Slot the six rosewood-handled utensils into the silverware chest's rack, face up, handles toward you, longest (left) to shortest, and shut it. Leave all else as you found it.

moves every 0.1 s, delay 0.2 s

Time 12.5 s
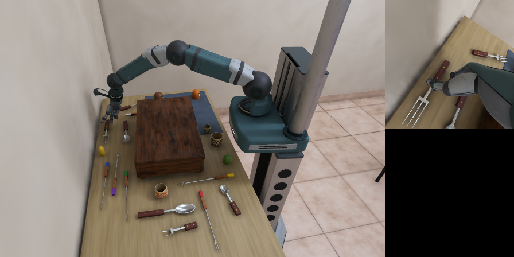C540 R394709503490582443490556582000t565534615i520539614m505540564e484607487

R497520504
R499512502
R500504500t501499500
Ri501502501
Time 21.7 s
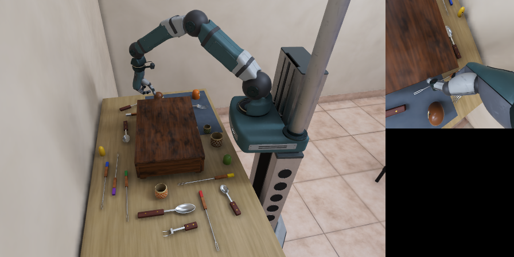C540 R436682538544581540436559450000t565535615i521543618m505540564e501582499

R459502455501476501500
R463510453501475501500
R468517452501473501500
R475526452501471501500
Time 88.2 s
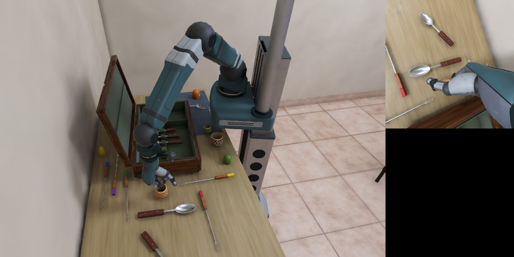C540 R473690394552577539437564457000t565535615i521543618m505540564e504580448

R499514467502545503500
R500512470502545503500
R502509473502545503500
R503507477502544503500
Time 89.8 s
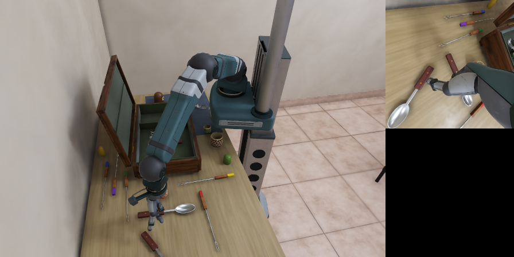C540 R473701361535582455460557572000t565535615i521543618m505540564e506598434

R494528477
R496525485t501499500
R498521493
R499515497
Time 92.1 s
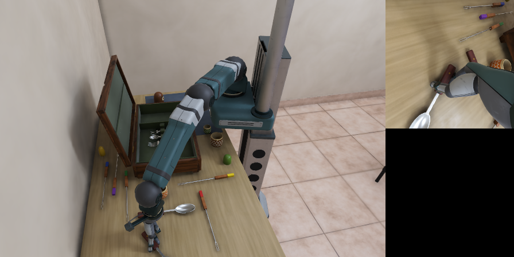C540 R470716350535582455459557572000t553537620i520544618m505540564e504622428

R500462501i500496498
R500474501i500496498
R500491500t493507500
hold
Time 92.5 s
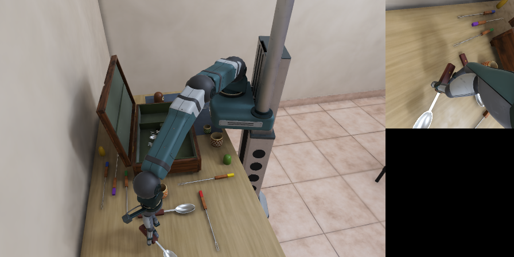C540 R470704350535582455459557572000t551539620i521549620m505540564e505613429

hold
R504493512499481499500
R507487524498462497500
R507483531497454497500
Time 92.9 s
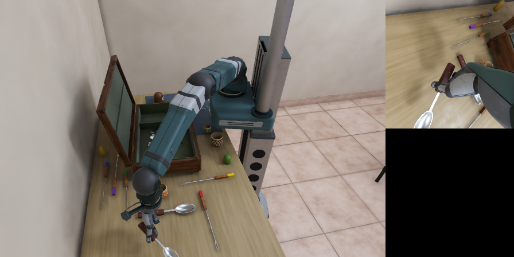C540 R470702350535582455459557572000t551539620i521550621m505540564e505612429

R506483533497454497500
R503483535498454497500
R501483538498454497500
R500483540498454497500
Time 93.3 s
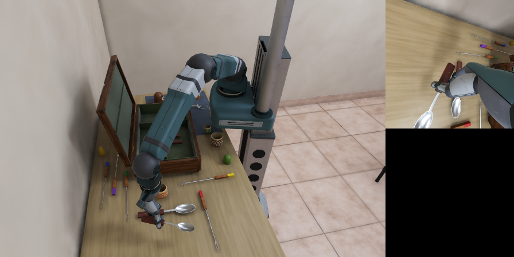C540 R474695363558579482428561534000t551539620i521550621m505540564e505597435

R500484542498454497500
R499485543498454497500
R498485544498454498500
R498487544498454498500
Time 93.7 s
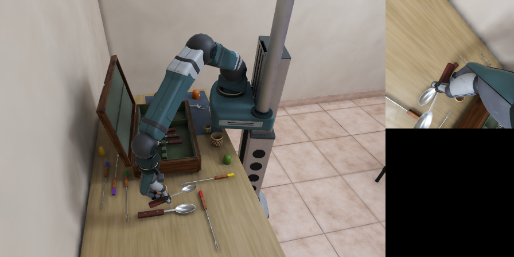C540 R475688382560577521426564481000t551539620i521550621m505540564e505584444

R498489544498454498500
R499491543498454498500
R500493543498454499500
R501496543498454499500
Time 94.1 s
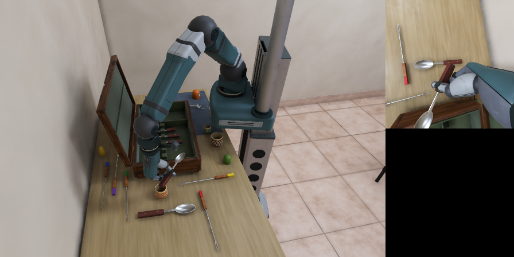C540 R473683402536577552456564437000t551539620i521550621m505540564e507573453

R502498542498454499500
R503501541498454500500
R503504540498454501500
R504507538498454501500
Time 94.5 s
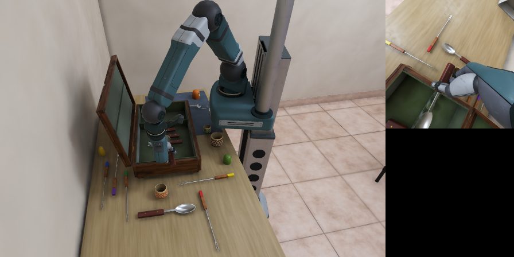C540 R472681421496579561507561421000t551539620i521550621m505540564e510564463

R506509536499454502500
R507513535498454503500
R508516533498455504500
R508516528499461504500
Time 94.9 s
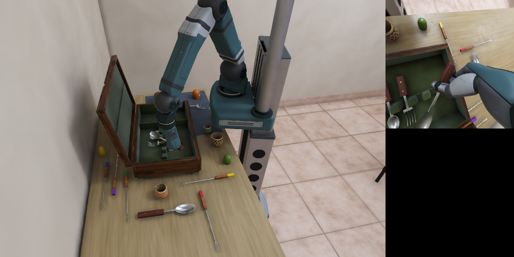C540 R472684436458580543554560441000t551539620i521550621m505540564e515558471

R506515522500467503500
R504511514500477503500
R502506508500487502500
R501502504
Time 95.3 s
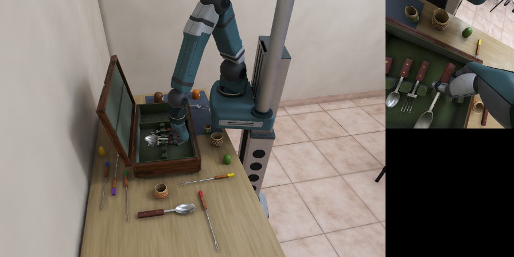C540 R475691447437577509575563479000t551539620i521550621m505540564e516555476

hold
hold
R499513502
R498526503
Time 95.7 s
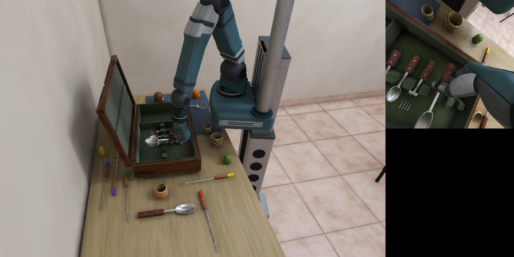C540 R475692449435576502575564488000t551539620i521550621m505540564e516555477

R497529502
R498524500
R500519500
R501515500
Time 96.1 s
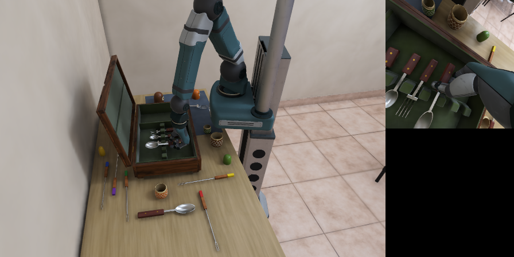C540 R474701450435576502576564488000t551539620i521550621m505540564e510560471

R501509500
hold
Rt494507500i500499500
Ri500501500
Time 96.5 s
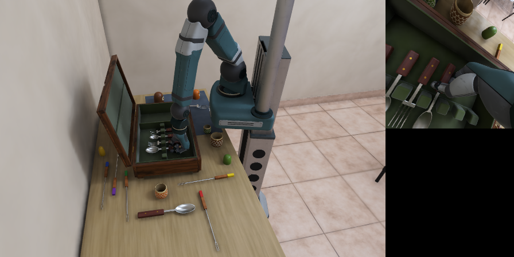C540 R474707450435576502575564488000t552538620i521547620m505540564e506564467

Rt505495498i500497498
Rt505497497
Rt505498497
Rt505496497i500498499
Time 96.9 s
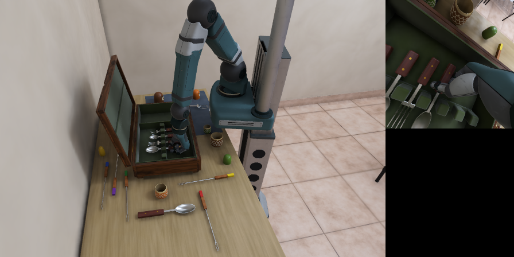C540 R474707450435576502576564488000t553536620i521546619m505540564e506564467

Rt506497498
Rt506498499
Rt504501499
Rt503502499
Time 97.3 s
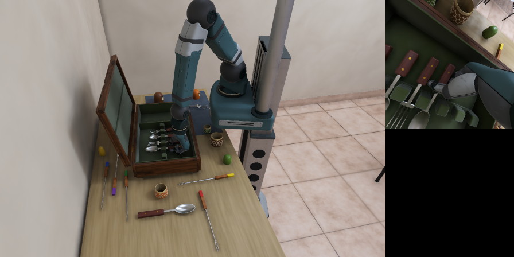C540 R474707450435576502575564488000t560532616i521542617m505540564e505564467

Rt502502499
Rt500502499
Rt500501499
hold
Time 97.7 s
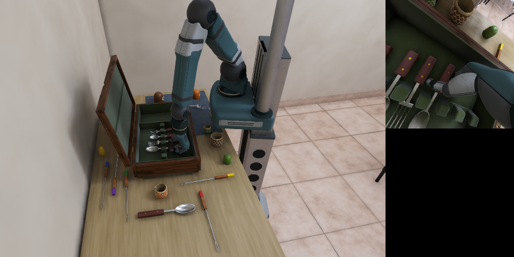C540 R474707450435576502575564488000t565533615i521542617m505540564e505564467

Rt500502499
R500498500t501501500
R500485498
R500471498500501500500
R499464505500506499500t499500501
R498466516500514499500
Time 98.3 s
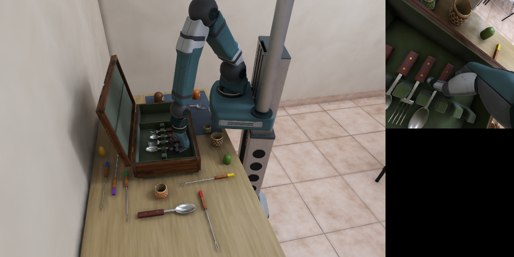C540 R474703449435576502575564487000t565535614i521542617m505540564e507563468

R495473531500526498500
R494479544500536497500
R494483552500541497500
R495484556500543497500
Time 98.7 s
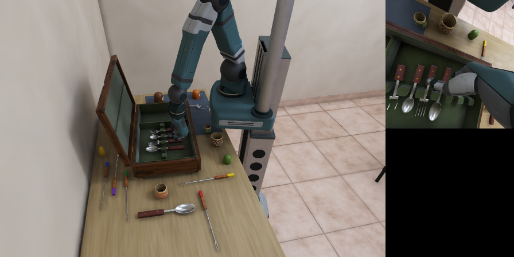C540 R474690459440578520570563467000t564535615i521542617m505540564e516554480

R497484558500544498500
R499484558500544498500
R501484558500544498500
R503485559500544499500
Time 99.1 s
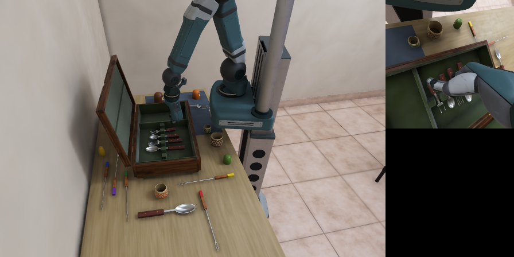C540 R473683484466579550539561431000t564535615i521542617m505540564e521550493

R506487560499544499500
R508490560499544500500
R510494559499545500500
R512498558499545500500
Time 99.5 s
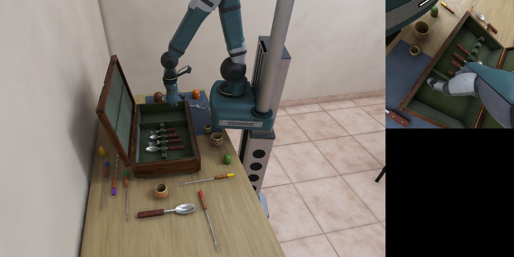C540 R477677509504580560490560421000t564535615i521542617m505540564e527548502

R513504557500544501500
R514510556500544502500
R516518555500545502500
R517525554500544503500
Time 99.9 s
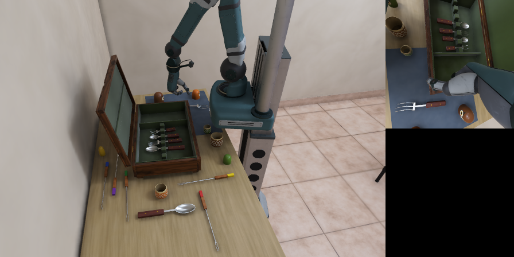C540 R483677532539581544443559443000t564535615i521542617m505540564e528548508

R517532551501543503500
R516537548501542503500
R514537541501537503500
R512533533501530503500
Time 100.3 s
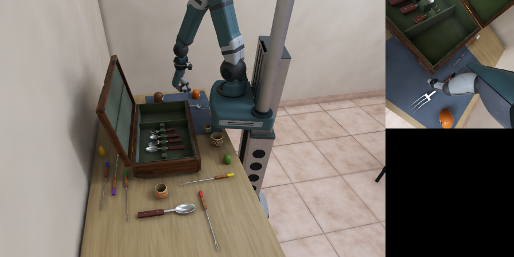C540 R491688552556582512418557491000t564535615i521542617m505540564e520552521

R509524522501520502500
R505515513501511501500
R502507506501505501500
hold
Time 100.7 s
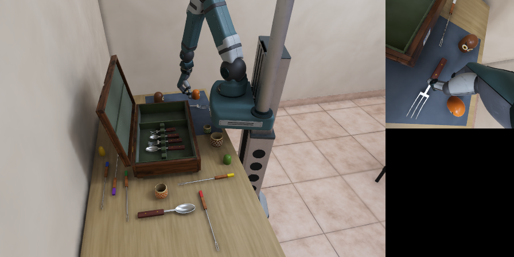C540 R495701563554583490420555523000t564535615i521542617m505540564e514559537

hold
hold
R492513495500496500500t501498500
R485525489500494500500
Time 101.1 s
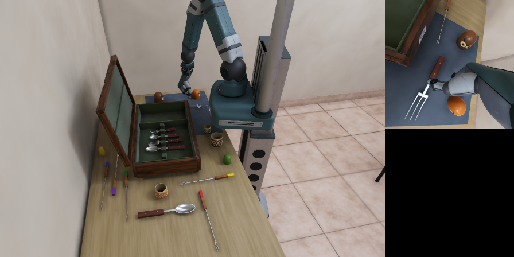C540 R496702564553584489420554526000t564535615i521542617m505540564e514560539

R485528489500494500500
R490525492500496500500
R496521496t501499500
R498516499
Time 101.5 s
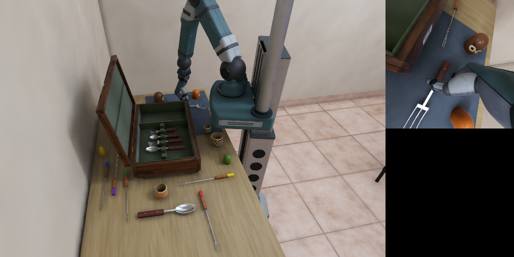C540 R491711561554584493419555520000t565533615i521542617m505540564e506566542

R499509499
Rt501499500i500501501
R501502499500499500500
Rt501499500
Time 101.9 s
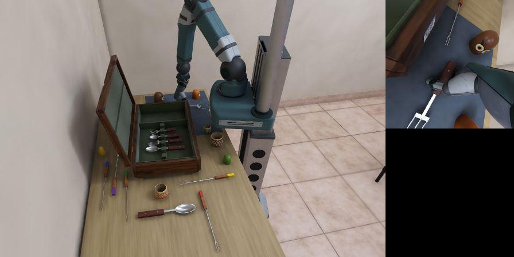C540 R490716560554584493418554519000t566533615i520539615m505540564e501571546

R501501500t501499500
Rt491496503i500503501
Rt491496504
Rt491502504
Rt490511502i500503502
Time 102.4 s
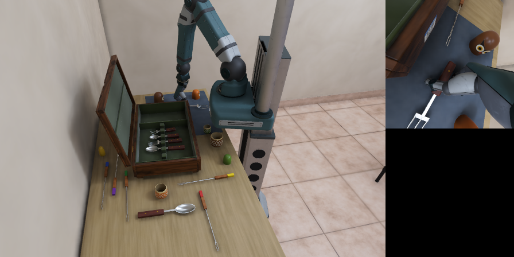C540 R490716560554584494418554519000t566531616i520539615m505540564e501571546

Rt490511502
Rt490511501
Rt490511501
Rt489510501
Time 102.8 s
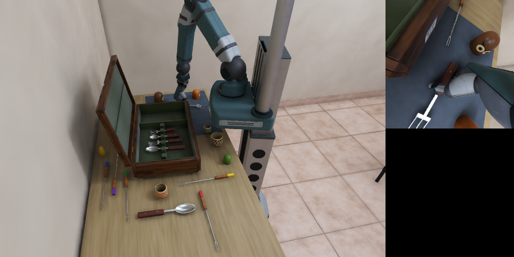C540 R490716560554584494418554518000t556532620i520539615m505540564e501571546

Rt489510501
hold
Rt492508501
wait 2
R501491502
R501479502
R501467501i500498499
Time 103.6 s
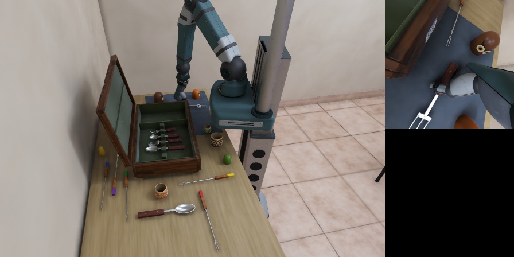C540 R490716559555584493418555518000t554534621i520541616m505540564e501571546

R501462500i500495497
R501474500t494506500
Rt493507500i500494496
hold
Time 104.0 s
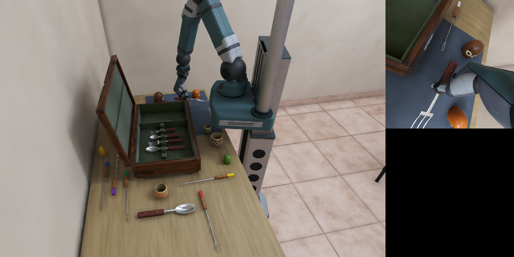C540 R490702560554584494418554519000t552536621i520545618m505540564e509562538

hold
R499479489500481498500
R497460477500461497500
R495455464500453497500
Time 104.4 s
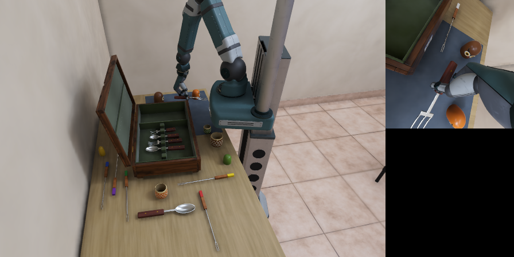C540 R490701560555584495418555516000t552536621i520545618m505540564e510561537

R493461454500453497500
R491468446499454496500
R490474439499454496500
R490481434500454497500
